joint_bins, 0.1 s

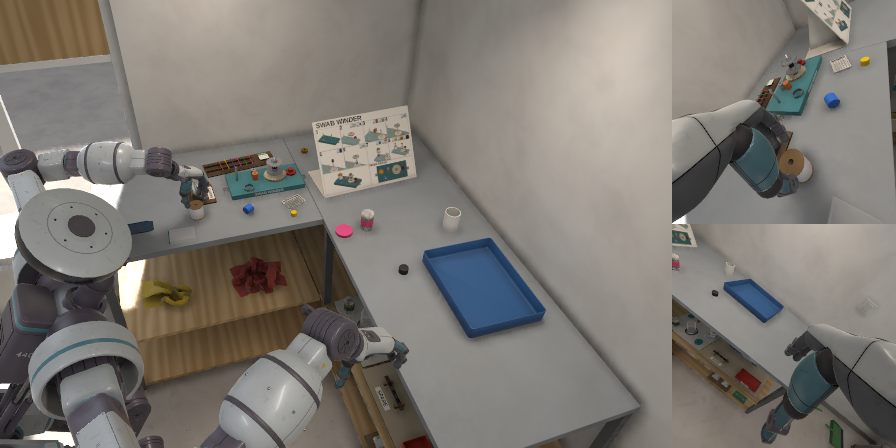R joints 36 109 20 108 99 -67 25, 661 -496 315, 0 0 -100, 100 0 0, 119, tips 21 -14 152, 30 130 154, 6 130 155. L joints 126 100 -84 129 60 -78 66, 563 557 87, 0 0 -100, -82 -57 0, 59, tips 21 -18 153, 34 -97 154, 9 -98 154. Torso joints 266. Base. Camera 212 -1084 1387, 38 65 -66, 88 -48 4

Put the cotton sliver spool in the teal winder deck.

128 128 128 128 128 128 128 255 128 128 128 128 128 128 128 128 128 126 128 127 128 126 130 129 127 128 128 128 128 128 128 128 128 128 128 128 128 128
